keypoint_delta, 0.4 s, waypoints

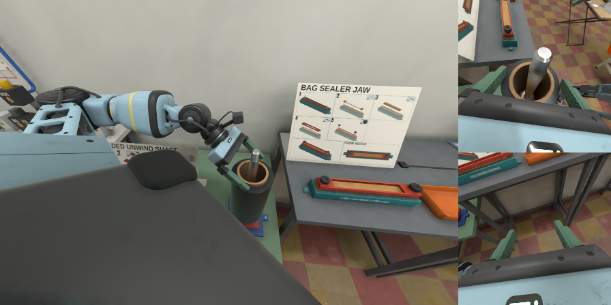R 555 421 -167, 19 57 80, 98 -2 -22, 78. L 65 339 271, 72 60 -34, -44 3 -90, 110. Base. Head 46 45. Camera 661, 0 71 71, 100 0 0

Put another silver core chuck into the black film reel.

R500499500500501500500501500 L377427551539518548465517572 B500500500
